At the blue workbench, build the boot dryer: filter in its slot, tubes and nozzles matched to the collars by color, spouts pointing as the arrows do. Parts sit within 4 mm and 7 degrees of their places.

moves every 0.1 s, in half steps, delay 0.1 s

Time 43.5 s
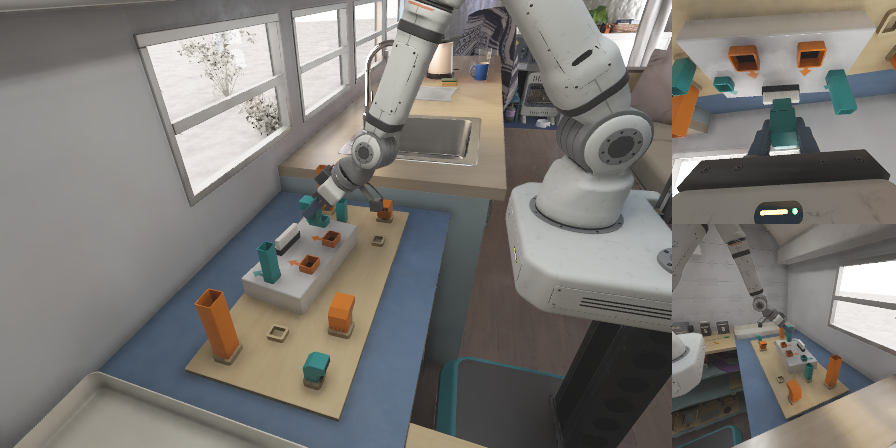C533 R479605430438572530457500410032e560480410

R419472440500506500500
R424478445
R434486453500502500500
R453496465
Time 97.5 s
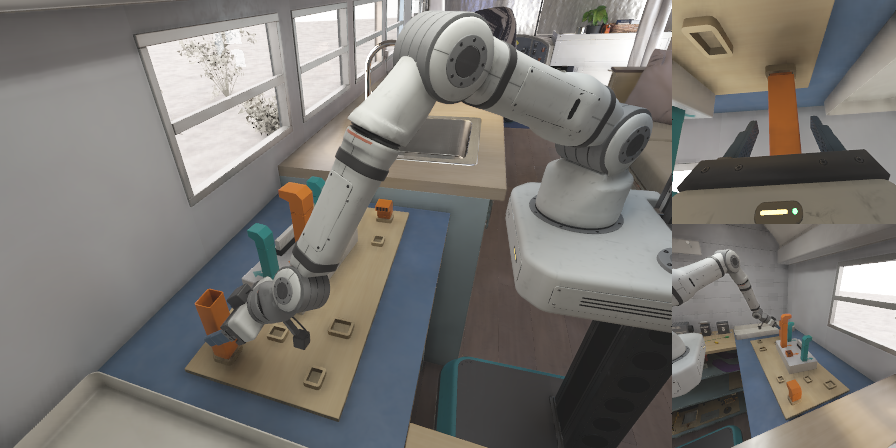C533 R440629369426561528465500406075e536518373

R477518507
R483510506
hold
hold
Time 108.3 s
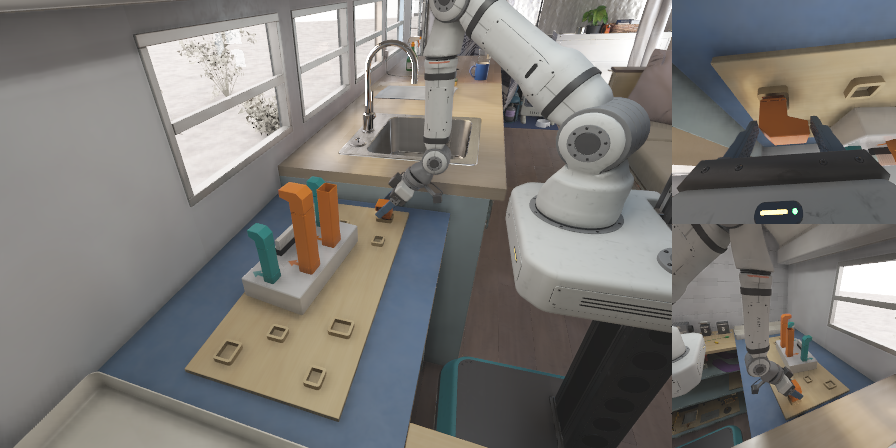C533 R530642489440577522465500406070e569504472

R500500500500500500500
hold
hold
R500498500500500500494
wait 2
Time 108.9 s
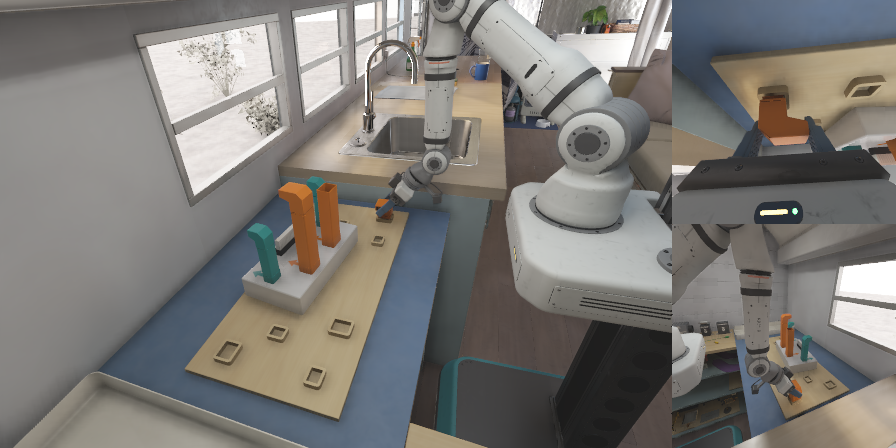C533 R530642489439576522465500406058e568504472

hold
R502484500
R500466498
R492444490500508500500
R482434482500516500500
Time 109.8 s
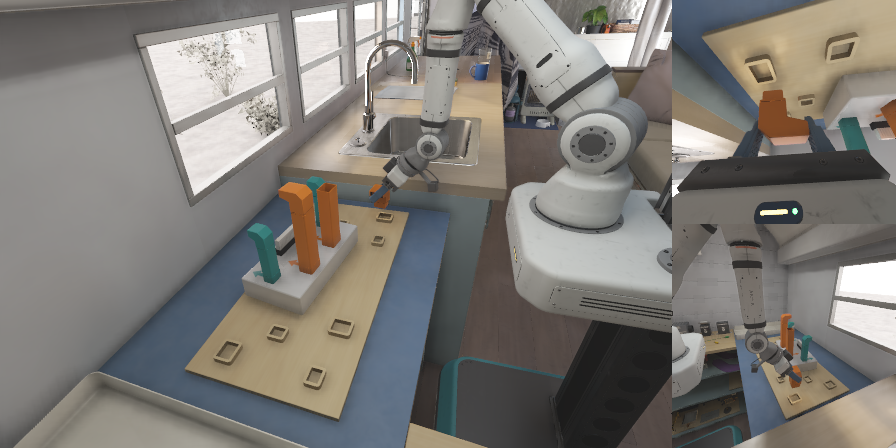C533 R526626485444576533450500414058e569489456

R476448477500540500500
R476450477500540500500
R476450477500540500500
R478452476502538500500
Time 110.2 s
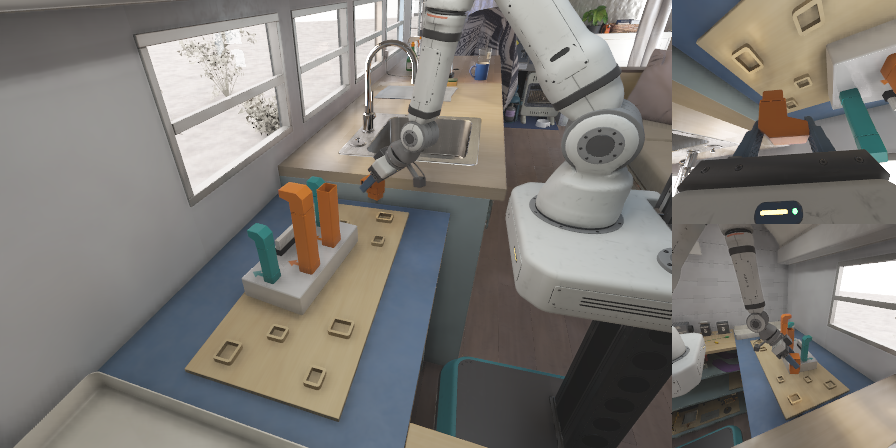C533 R521615480456576547427500431058e568480439

R479456478502536500500
R481460478500534500500
R478458476500536500500
R478456474500538500500
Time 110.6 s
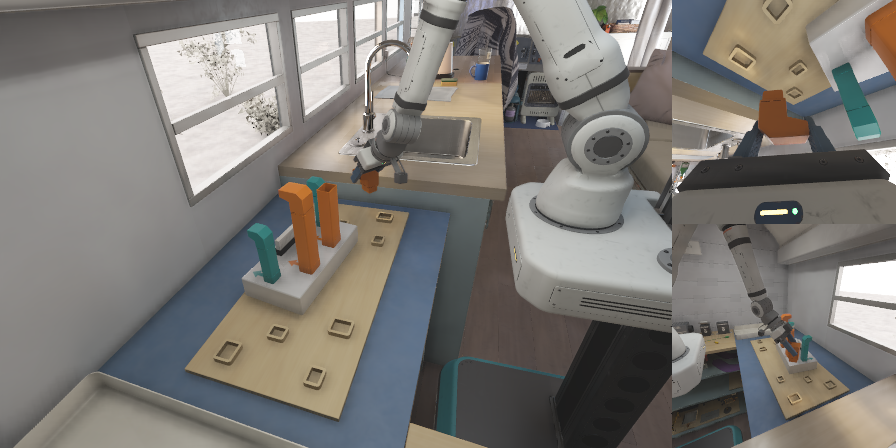C533 R516606475469576557412500452058e569476427

R477454470500540500500
R477452470500540500500
R476454468500540500500
R476454466500540500500
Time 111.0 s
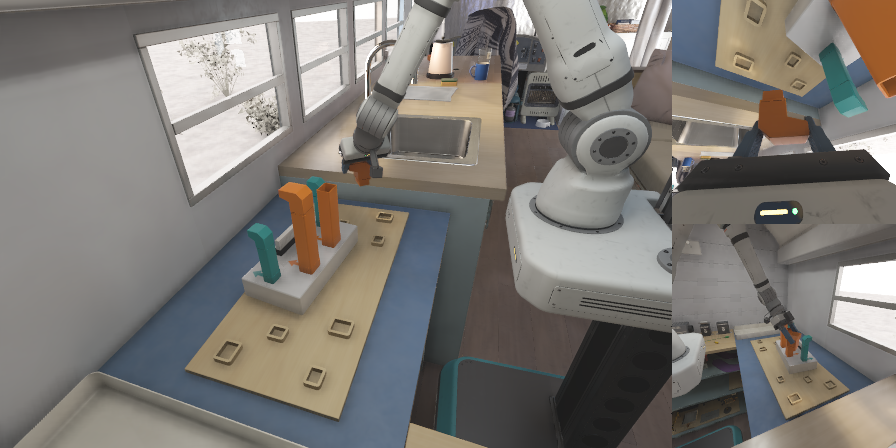C533 R511596469485576563403500477058e570474419

R474456467500540500500
R474454465500540500500
R474456465500540500500
R471456463500540500500
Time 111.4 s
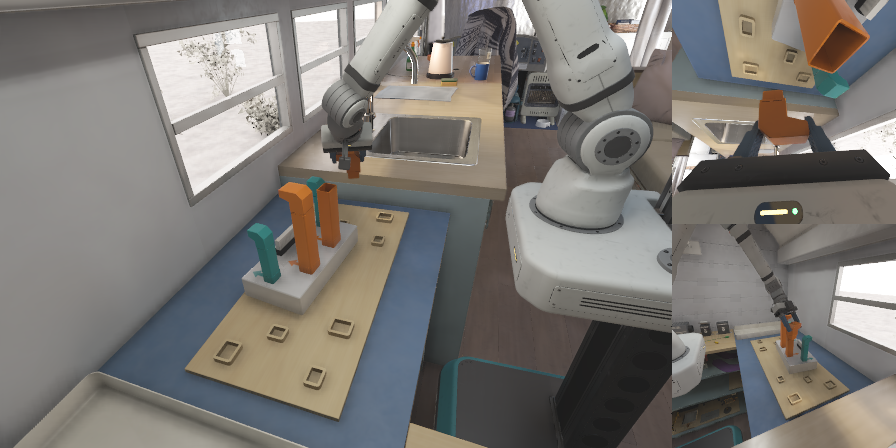C533 R505587462503576565400500505058e567475415

R471458461500540500500
R469460462500540500500
R466462458500536500500
R464470457500530500500
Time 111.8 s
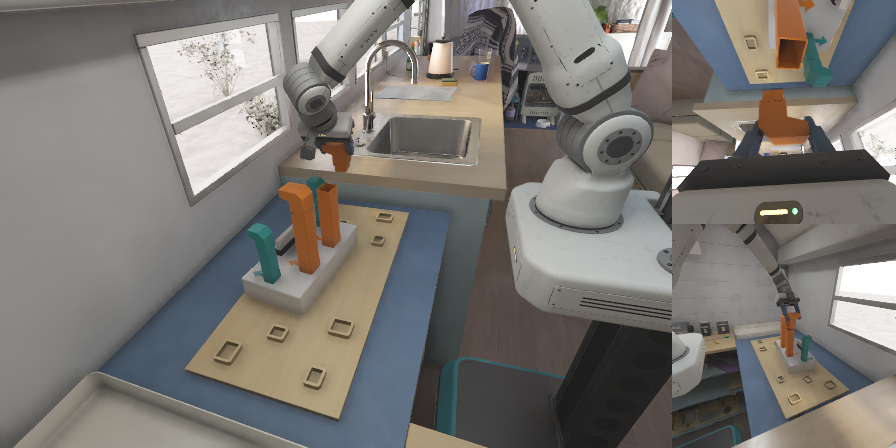C533 R499578454522576561406500533058e562479412

R470490468500518500500
R481508480500508500500
R492510492
hold
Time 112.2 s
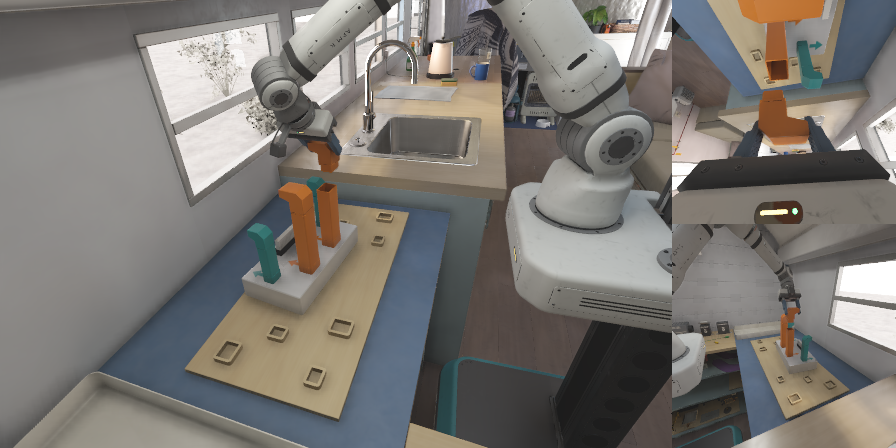C533 R493576447531576557412500547058e555483410

hold
hold
R493524497500500500490
R485546495
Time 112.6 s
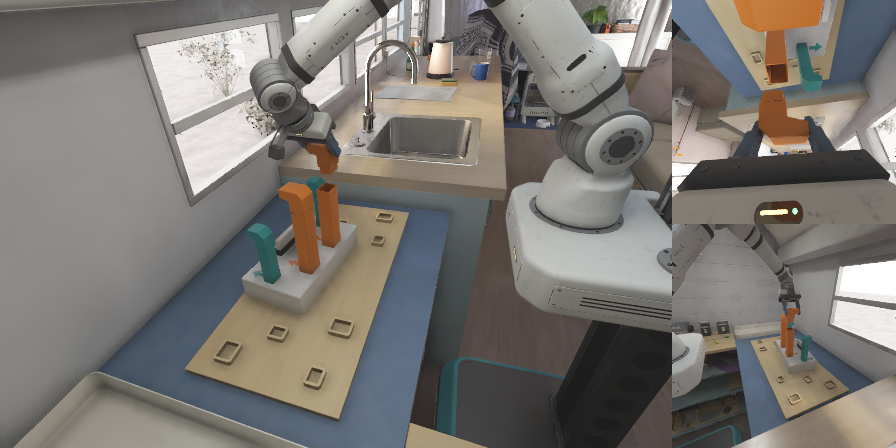C533 R493576447530577557412500547058e555484410

R487548495
R493532497500500502500
R502518500
R502514500
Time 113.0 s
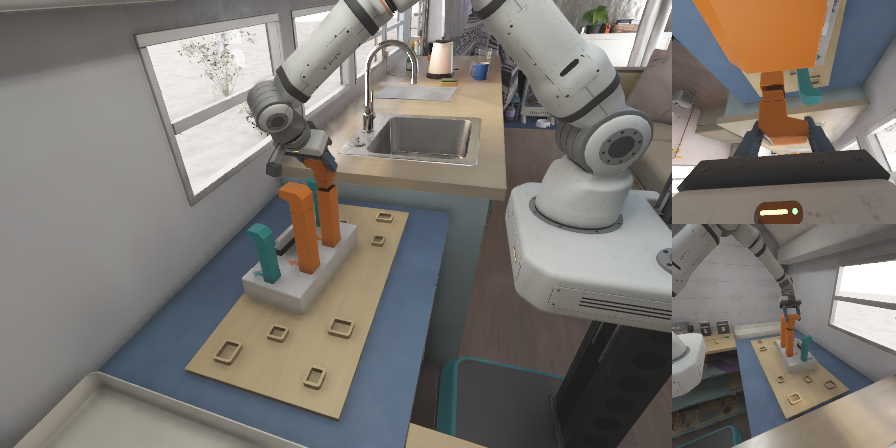C533 R490585446530577557412500547058e550488410

R500512500
R500510500
R502508500
R500510500
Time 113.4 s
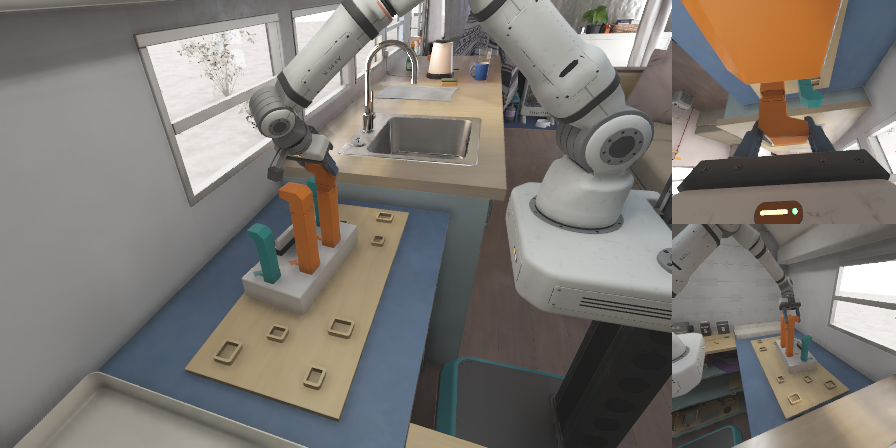C533 R491587446530577557412499547058e549489410

R500510500
hold
hold
hold
R500512500
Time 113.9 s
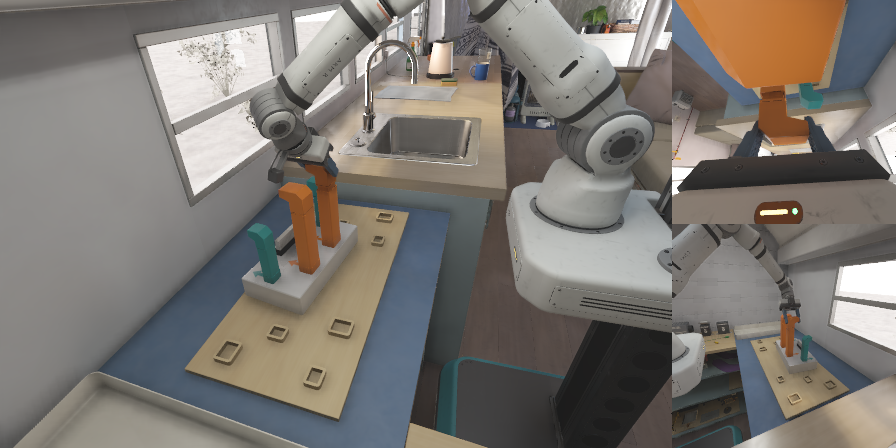C533 R491588446530576557412500547058e549489409

R500518500
R500524500
R500526500
R500526502
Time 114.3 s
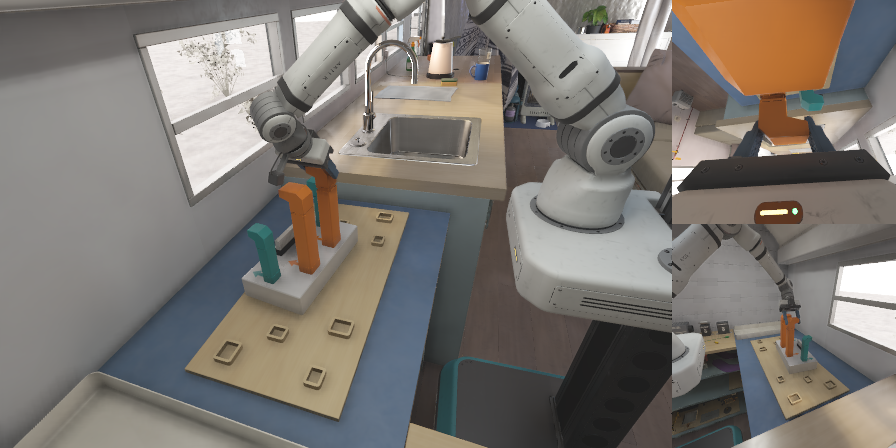C533 R491589446530576557412500547058e548490409

R500524502
R500520502
hold
hold
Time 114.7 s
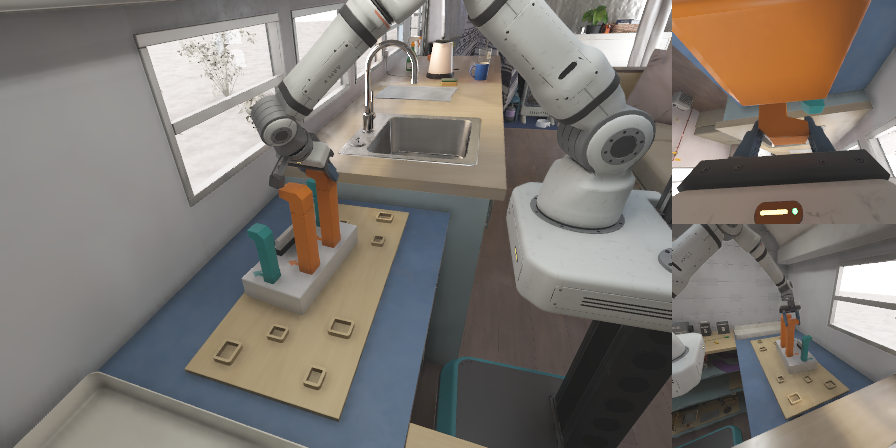C533 R491591446530576557412499547058e547491410

R502510502
R502504502500500500525
hold
hold
R502500500
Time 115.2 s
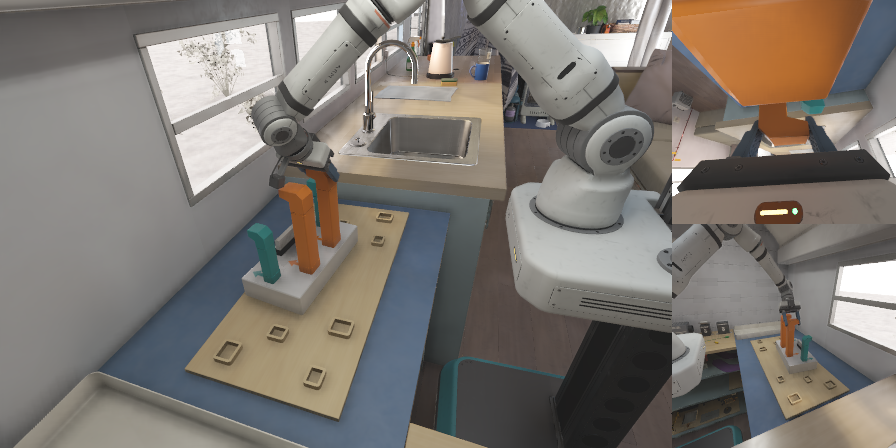C533 R491591446530576557412499547065e548491410

hold
hold
hold
hold
R497488495
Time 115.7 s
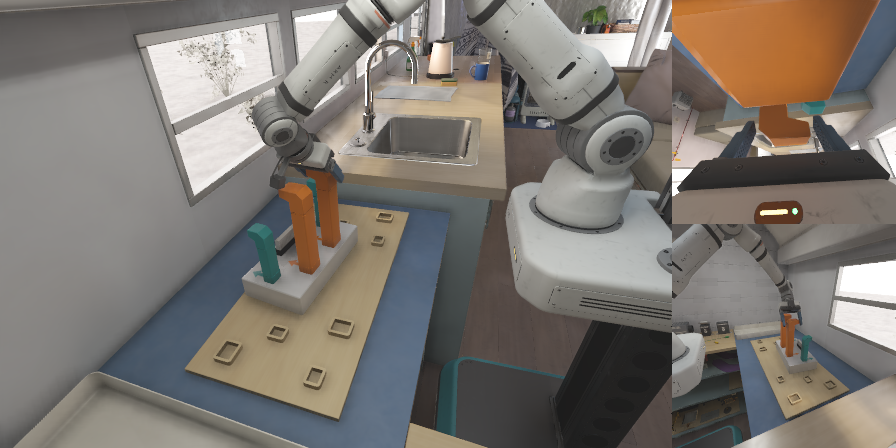C533 R491591446530576557412499547083e548490410

R493474487
R488458476
R485446469
R479432462
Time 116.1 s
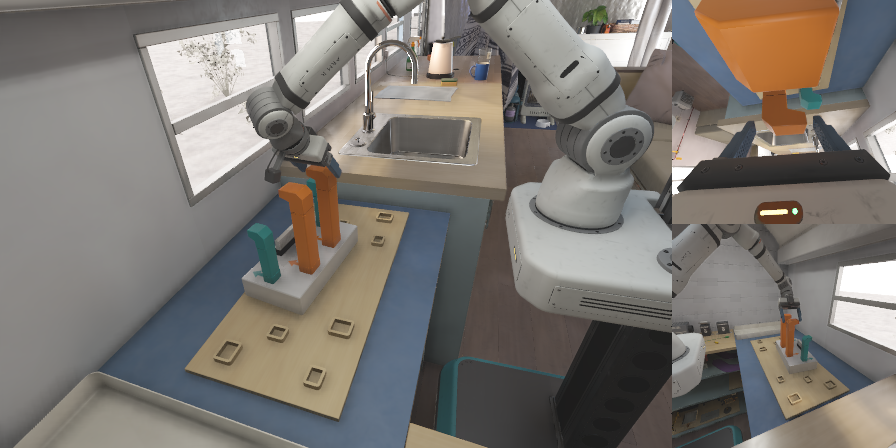C533 R490586443530576557412499547083e549489408

R476424458
R479428460
R482436465
R486452474
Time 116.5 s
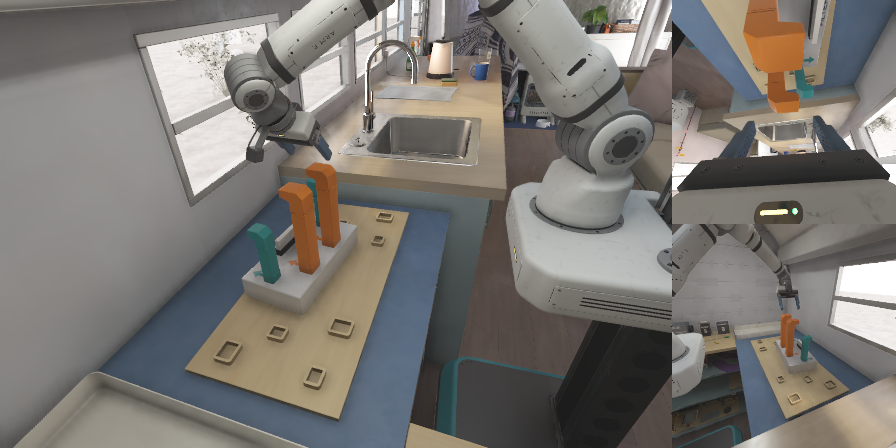C533 R485570434530576557412499547083e552487405

R492468483
R496486493
hold
hold
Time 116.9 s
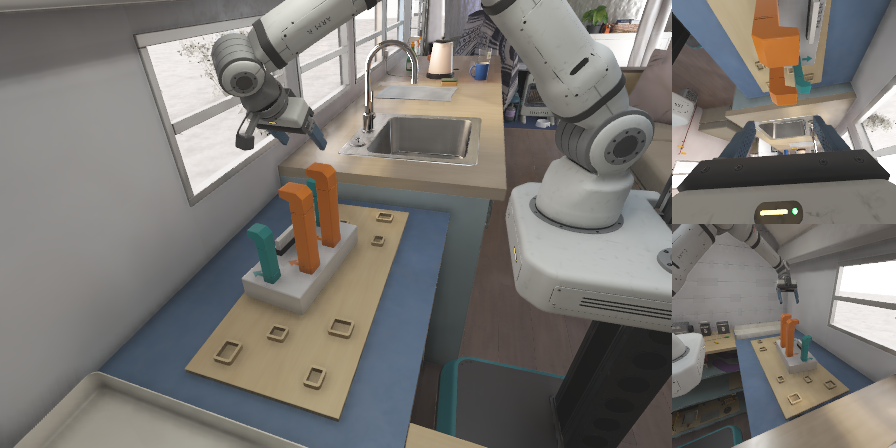C533 R483565431530576557412499547083e552486403

hold
hold
hold
hold
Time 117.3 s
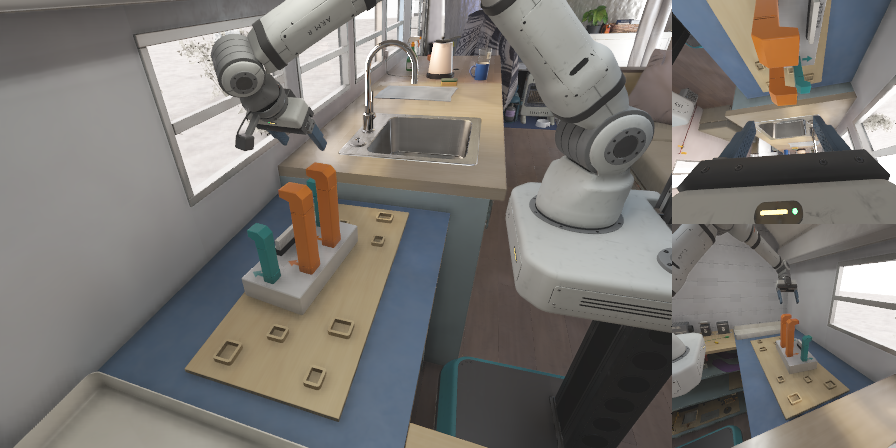C533 R483565431530576557412499547083e552486403

hold
hold
hold
hold
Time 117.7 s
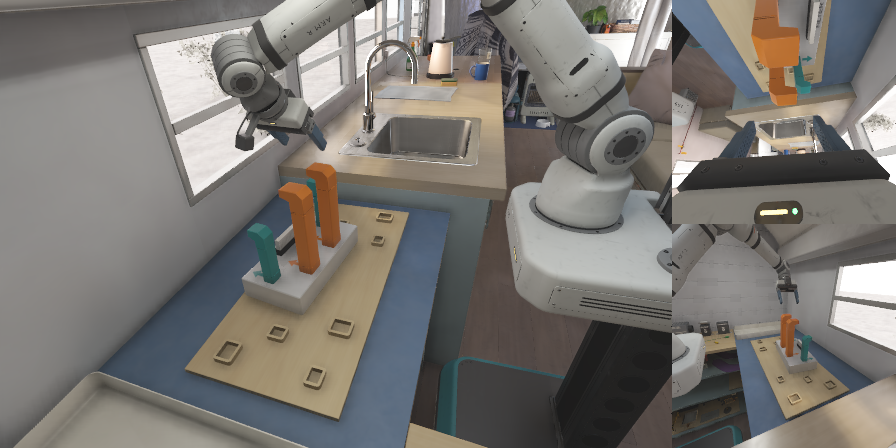C533 R483565431530576557412499547083e552486403

done
